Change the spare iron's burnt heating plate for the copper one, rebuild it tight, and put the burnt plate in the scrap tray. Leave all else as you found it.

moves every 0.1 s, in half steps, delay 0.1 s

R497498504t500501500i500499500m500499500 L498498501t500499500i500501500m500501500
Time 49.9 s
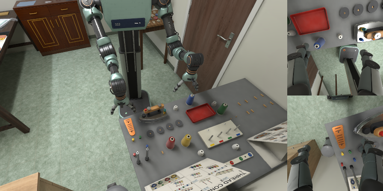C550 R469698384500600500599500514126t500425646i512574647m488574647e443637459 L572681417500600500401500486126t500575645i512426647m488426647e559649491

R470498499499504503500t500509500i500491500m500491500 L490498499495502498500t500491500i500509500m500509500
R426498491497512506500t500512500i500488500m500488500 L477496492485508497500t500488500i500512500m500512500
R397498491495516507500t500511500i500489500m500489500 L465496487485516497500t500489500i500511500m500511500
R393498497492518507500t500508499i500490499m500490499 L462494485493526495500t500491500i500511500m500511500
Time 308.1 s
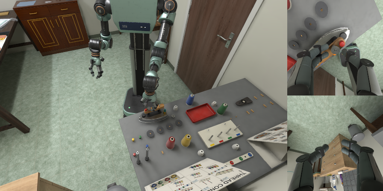C550 R408692463485591462588495453032t500475645i512524647m488524647e418674556 L511703396500600500408500540033t500526646i512476647m488476647e527652473

L501508502497500499500
hold
L499500503500500500500
hold
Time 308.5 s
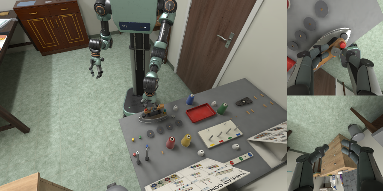C550 R408692463485591462588495453032t500475645i512524647m488524647e418674556 L511705396501600499408501540033t500526646i512476647m488476647e527652474

L501498502
Lt500496500i500505500m500504500
Lt500489500i500511500m500511500
Lt500491498i500507498m500507498
Lt500480492i500516494m500516494
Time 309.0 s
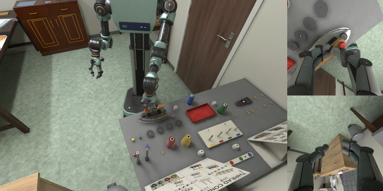C550 R408692463485591462588495453032t500475645i512524647m488524647e418674556 L511705396501600500409501540022t500521646i512481647m488481647e527652474

Lt500470483i500522489m500522489
Lt500468481i500523489m500524489
Lt500467481i500524489m500525489
hold
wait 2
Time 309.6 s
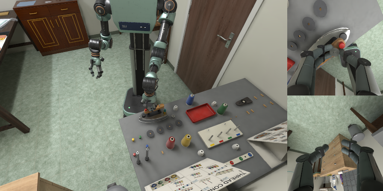C550 R408692463485591462588495453032t500475645i512524647m488524647e418674556 L510706396501600500408501540015t500517644i512486645m488485645e527652474

L505496502500504500500
L505496502500532500500
L505496502500564500500
L505496502500580500500
L504496500500584500500
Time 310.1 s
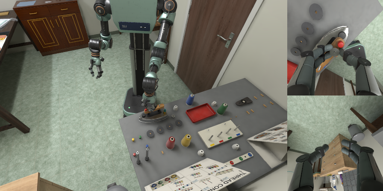C550 R408692463485591462588495453032t500475645i512524647m488524647e418674556 L510706396501600500425501566015t500517644i512486645m488485645e527652474

L504496500500588500500
L504496500500584500500
L504496500500556500500
hold
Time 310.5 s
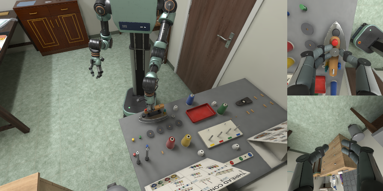C550 R408692463485591462588495453032t500475645i512524647m488524647e418674556 L511706396501600500474500597015t500517644i512486645m488485645e527652474

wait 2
Lt500481492i500514495m500514495
Lt500498500i500502500m500501500
Lt500501500i500499500m500499500
Lt500502500i500498500m500497500
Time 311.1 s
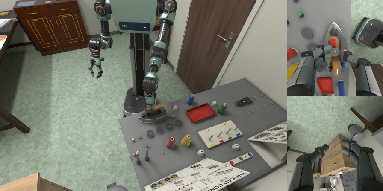C550 R408692463485591462588495453032t500475645i512524647m488524647e418674556 L511705396501600500478500598016t500518645i512485646m488485646e527652474

Lt500502499i500496500m500496500
Lt500504499i500494500m500493500
Lt500505500i500493501
hold
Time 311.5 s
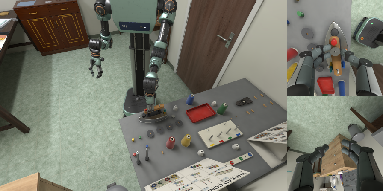C550 R408692463485591462588495453032t500475645i512524647m488524647e418674556 L511705396501600500478500598024t500522645i512481646m488481646e527652474

Lt500502501m500497501
hold
hold
hold
L501498502498486501500
